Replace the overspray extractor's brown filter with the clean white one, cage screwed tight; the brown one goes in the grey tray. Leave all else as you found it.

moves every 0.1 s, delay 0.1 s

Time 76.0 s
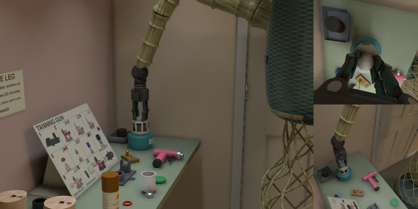C512 R478626758500600499582500443039e525464721

R500503499501552500500
R500503499500553500500
R500503499500553500500
R500503499500553500500
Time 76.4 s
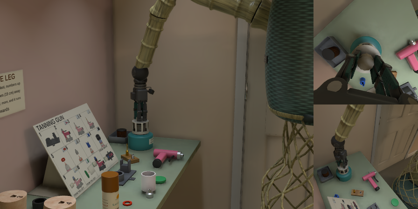C512 R478626758500600499527500404039e521466713

R500503499500553500500
R500503499500552500500
R501503500500547500500
R501502500500540500500
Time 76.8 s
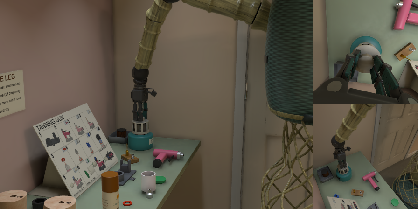C512 R478626758500600500444500417039e515472697

R501502500500524500500
hold
hold
hold
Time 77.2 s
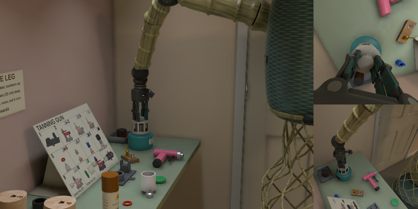C512 R478626758500600500422500437039e514474694

R500499499500493500515
R500496499500484500500
R500495499500470500500
R501497499500458499500
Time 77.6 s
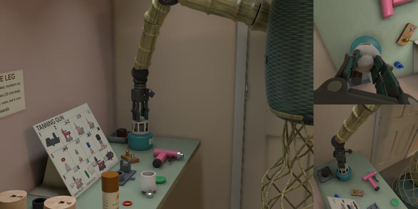C512 R478626758500600500429500429051e515472695

R501499500500451499500e511487530
R500500500500448500500
R500500500499447500500
R500499499499447500500
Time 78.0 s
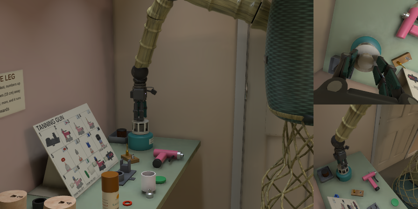C512 R478625758500600500491500400054e519467706

R500499499500447500500
R500499499500448500500
R500500500500447500500
R501500500500448500500
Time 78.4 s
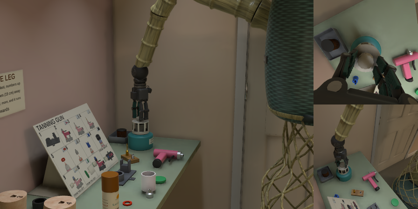C512 R478625758500600500565500424054e524464718

R501500500500447500500
R500499499500447500500
R500499499500447500500
R500499499500448500500
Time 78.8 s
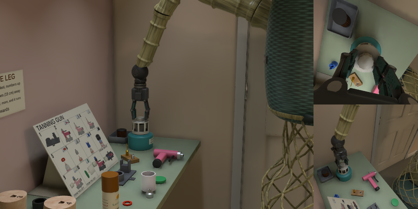C512 R478625758500600500600500503054e531462732

R500500500500448500500
R500500500500448500500e515503528
R500501499500448500500
R500500499500448500500
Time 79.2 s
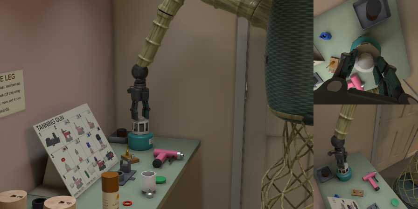C512 R478625758500600500575500566054e535463740

R501500499500447500500
R500500500500447500500e518508527
R500501500500447500500
R500501500500447500500
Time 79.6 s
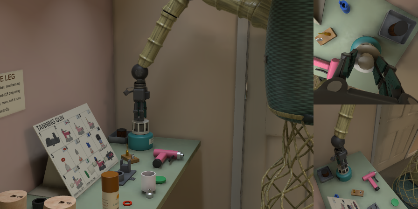C512 R478625758500600500507500600054e542466751

R500500499500448500500e518511526
R500500499500448500500
R501500499500453500500
R501501499500461500500
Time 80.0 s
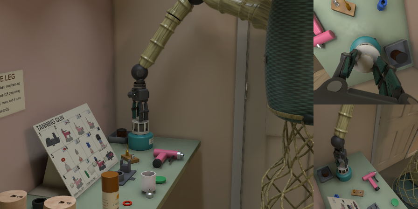C512 R477625758500600500427500569054e550472764

R500500499500477500500
hold
hold
hold
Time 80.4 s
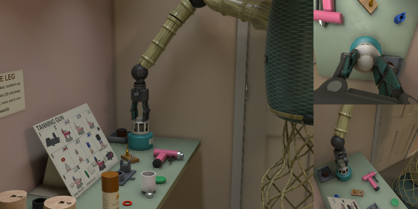C512 R477626758500600500411500545054e552473766

R500500499500506501476
R500500500500515500500
R500500499500529500500e493495491
R500500499500542500500
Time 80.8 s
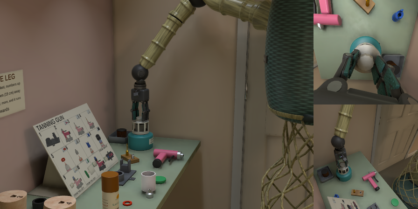C512 R478626758500600500419500559039e550472764

R500500499500550500500
R500501499500552500500
R499501499500553500500
R499501499500553500500
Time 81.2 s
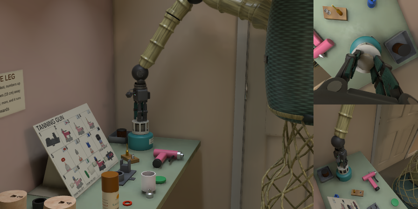C512 R478626758500600500470500595039e545468757

R500502499500553500500
R500502500500553500500e484495476
R500502500500553500500
R500503500500553500500
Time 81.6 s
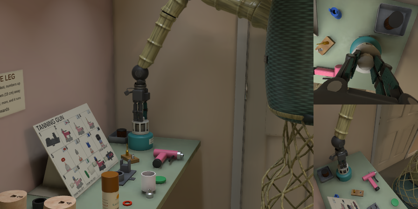C512 R478626758500600500555500583039e536464743

R500503500500553500500
R500503500500554500500
R500503500500553500500
R500503500500553500500
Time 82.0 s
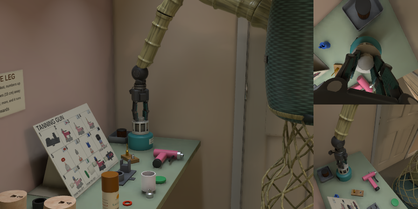C512 R478626758500600500596500529039e531464735

R500503500500553500500e487503476
R501503500500553500500
R501503500500553500500
R501503500500553500500
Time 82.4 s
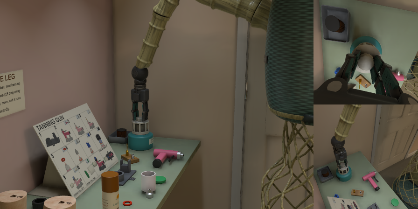C512 R478626758500600499583500444039e525464722

R501503499501553500500
R501503499501553499500e486510471
R501503499500553499500
R501503499500553499500
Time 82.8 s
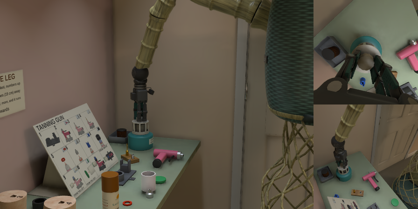C512 R478626758499600500528500404039e521466713

R501503499500553499500
R501503499500553499500
R501502499500548500500
R501502499500540500500
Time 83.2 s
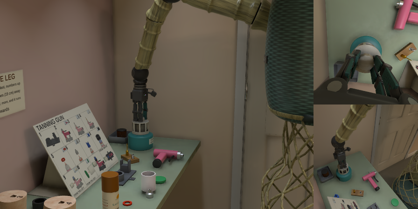C512 R478626758500600500451500413039e516471701

R501502499500523500500
R501502499500509500500
hold
hold
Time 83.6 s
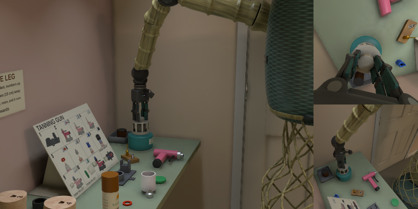C512 R478627758500600500421500438039e514474694

R501498499499493500515
R501495499500484500500
R501495500500470500500
R501498499500458500500
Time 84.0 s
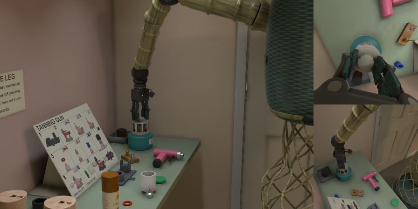C512 R478625758500600500433500426054e516471697

R500500500500451499500
R500500500500448499500
R500500499500447500500
R500499499500448500500
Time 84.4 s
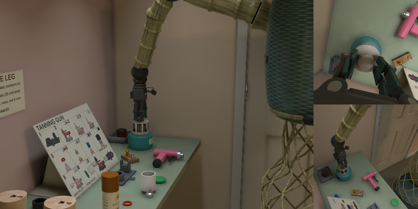C512 R478625758500600500490500401054e519468705

R501499499500448500500
R500500499500448500500
R500500500500447500500
R500500500500448499500
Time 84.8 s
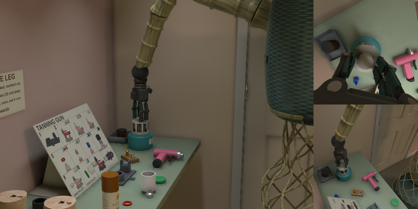C512 R478625758500600500563501422054e523464717

R500499500500448499500e514497530
R500499499500448500500
R500499500499448500500
R501500499499448500500
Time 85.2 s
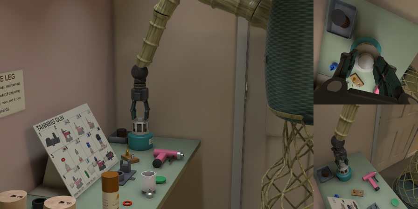C512 R478625758500600501599500489054e529463729

R500500499500448500500
R500500499500448500500
R500500500500448500500
R501500500500448500500
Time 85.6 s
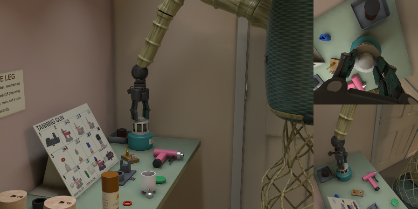C512 R478625758500600500578500563054e535463740

R501500500500448500500
R500501499500448500500
R499501499500448500500e517511527
R500500499500448500500
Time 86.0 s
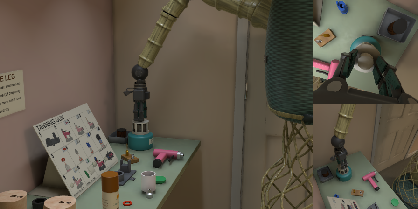C512 R478626758500600500511500599054e541466751

R501500500500448500500
R501500499500449500500
R500501499500453500500
R500501499500461500500e514512519
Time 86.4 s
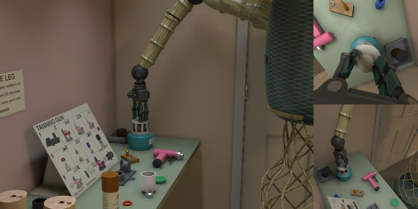C512 R478626758500600500438500578054e548470761

R500500499500477500500
hold
hold
hold
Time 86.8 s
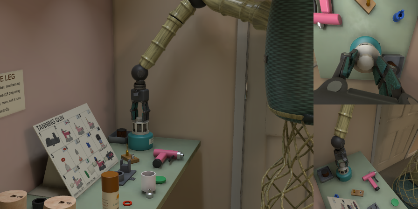C512 R477626758500600500413500550054e551474766

R501499499500506500475
R501500500500515500500
R500500500500529500500
R499500499500542501500
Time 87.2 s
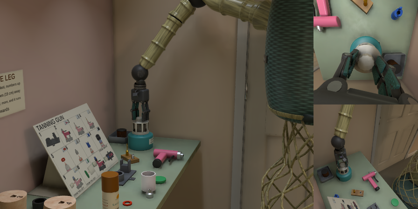C512 R478626758500600500419500558042e551473765

R499500499500549500500
R499501499500552500500
R499501499500552500500
R499501499500552500500e483493476
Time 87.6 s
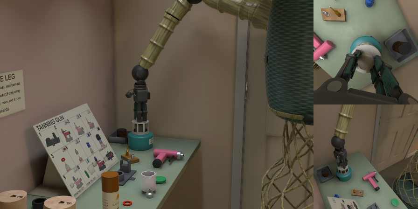C512 R478626758500600500474500597039e544468756

R499502499500553500500
R499502500500553500500
R499502500500552500500
R499503500500552500500
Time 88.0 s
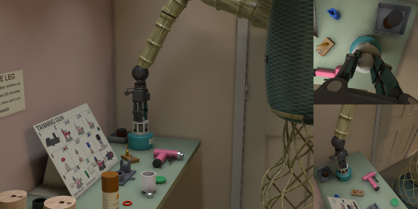C512 R478626758500600500550500587039e537465746

R500503500500553500500
R500503500500553500500e486501477
R500503500500553500500
R500503500500552500500
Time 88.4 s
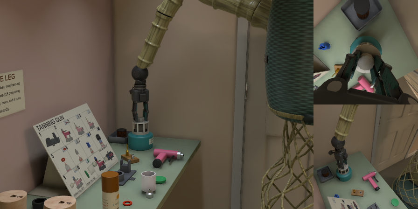C512 R478627758500600500598500517039e530464733

R500503500500553500500
R500503500500553500500
R501503500501553500500
R501503500501553500500
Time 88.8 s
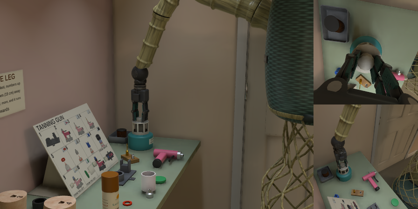C512 R478627758500600499587500451039e526464725

R501503500501552499500e487508473
R501503500501553499500
R501503500500553500500
R501503500500553500500
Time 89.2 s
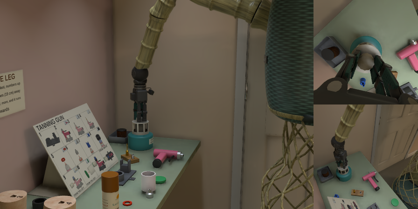C512 R478627758500600500517500401039e520467711

R501503500500552499500
R501503499500552499500
R501502499500547499500
R501502499500539500500
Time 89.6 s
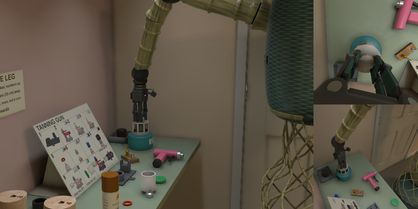C512 R478627758499600500451500413039e516471701

R501502499500524500500
hold
hold
hold
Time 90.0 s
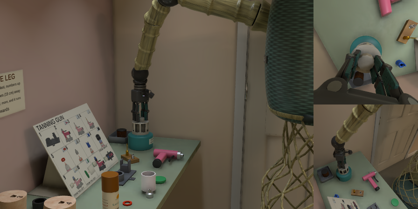C512 R478627759500600500423500437039e514474695

R501498499500493500515
R501495499500485500500
R501495499500471500500
R501498499500458499500
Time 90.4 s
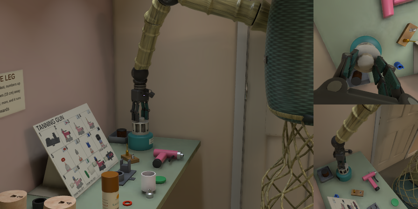C512 R478626758500600500430500429055e515472696

R501500500500450499500
R500500500500448500500
R500500500499447500500
R500499500500447500500
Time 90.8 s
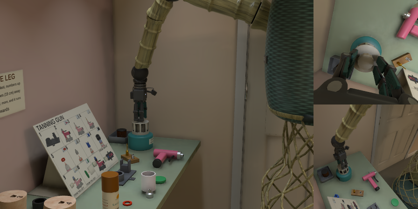C512 R478626758500600500491500400054e519468706

R500499499500448500500
R500500499500447500500
R500499500500447500500
R500499500500448500500e514495529
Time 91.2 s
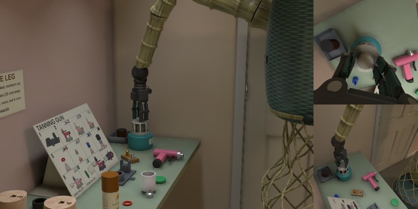C512 R478626758500600500565500424054e524464718

R500500499500448500500
R500500499500447500500
R500500499500447499500
R501500499500448499500
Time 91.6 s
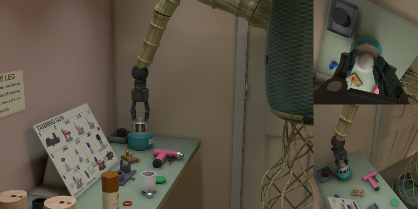C512 R478626758500600500600500503054e530463732

R501501500500448500500
R500501500500447500500e516504529
R500500500500447500500
R500500500500448500500
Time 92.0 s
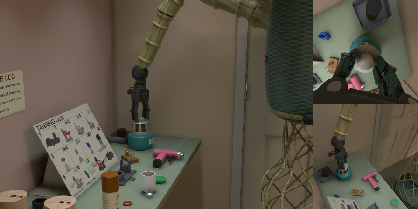C512 R478626758500600500575500566054e535464740

R501501499500448500500
R501501499500449500500
R500500499500453500500
R500500500500461500500
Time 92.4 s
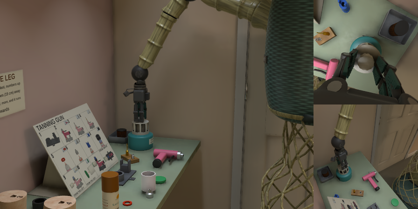C512 R478626758500600500506500600054e541467751

R500500499500477500500
R500500499500492500500
hold
hold
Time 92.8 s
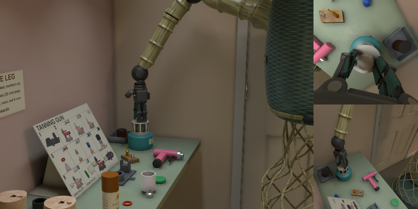C512 R477627758500600500469500595054e544469756

R501499500500506500475
R501500500500515500500
R500500499500528500500e493497490
R500500499500540500500
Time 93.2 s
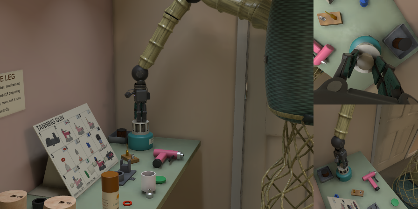C512 R478627758500600500484500599039e543468754

R500501499500547500500
R500501499500550500500
R500501499500551500500
R500502500500551500500
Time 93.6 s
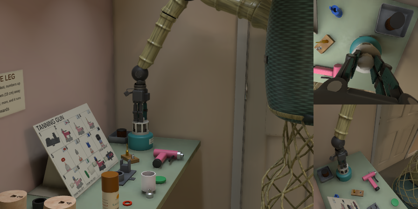C512 R478627758500600500543500590039e538466746

R500502500500551500500
R500502500500550500500
R500503500500542500500
R500503500500534500500e492502487
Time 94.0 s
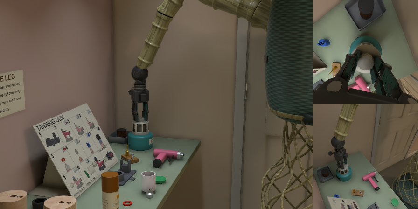C512 R478627758500600500596500528039e531464734

R500504500500527500500
R500504500500522500500
R500504500500519500500
R500504500500518500500
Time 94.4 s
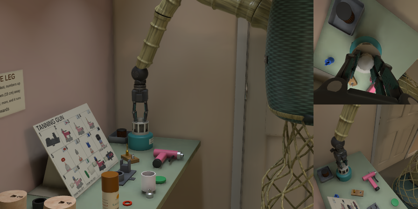C512 R478627758500600500600500494039e529464730

R500504500500514500500
R500500500500499500500
hold
hold
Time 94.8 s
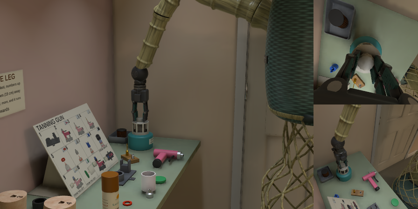C512 R478627758500600500598499478039e528464728

hold
hold
R500505500500506500500
R500508501500513500500
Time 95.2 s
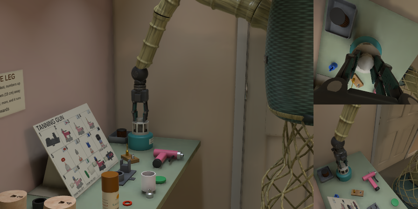C512 R478627758500600500598499480039e528464728

R500509501500516500500
R500509501500517500500
R500509501500518500500
R500509501500518500500
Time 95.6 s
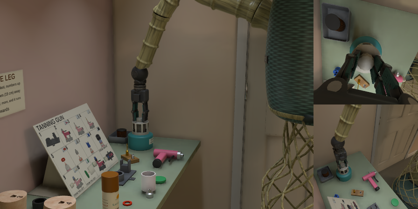C512 R478627758500600500592499461039e526465726

R500509500500518500500
R500509500500518500500
R501509500500513500500
hold
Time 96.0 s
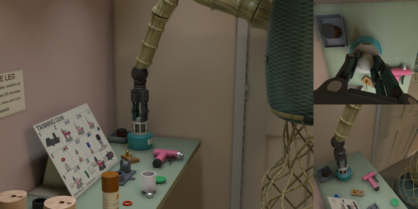C512 R477627758500600500580500441039e525466722

hold
R501512500500504500500
R501515500500506500500
R501516500500511500500
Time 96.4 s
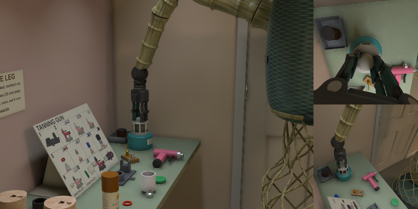C512 R477627758500600500580500440039e525466722

R501516500500517500500
R501515500500520500500
R501515500500519500500
R501515500500514499500
